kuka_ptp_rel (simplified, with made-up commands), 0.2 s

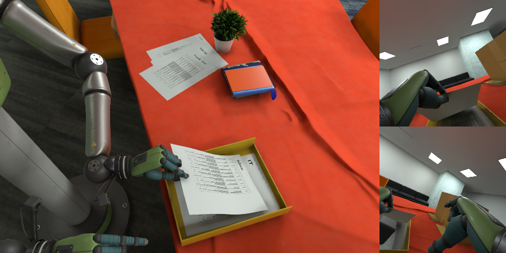R joints -25 49 8 127 -18 -20 76, 496 -341 1001, 76 18 -63, 65 -11 75, 72, tips 15 -12 123, 15 105 124, 6 44 75, -10 41 66, -22 39 59. L joints 51 -6 -91 70 -42 -85 117, 606 -160 939, 84 -12 -54, -55 -28 -79, 0, tips 15 -39 126, 17 -51 126, 6 -45 63, -10 -43 56, -22 -42 51. Camera 627 -459 1583, 0 58 -82, 100 0 0

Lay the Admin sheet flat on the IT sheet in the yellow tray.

R: PTP_REL {A1 -0.04, A2 -0.01, A3 0.05, A4 -0.01, A5 0.00, A6 0.04, A7 0.01}
R: GRIP(71.7)
L: PTP_REL {A1 -3.81, A2 -1.59, A3 -1.41, A4 -2.97, A5 -2.09, A6 -0.33, A7 2.24}
L: GRIP(0.6)
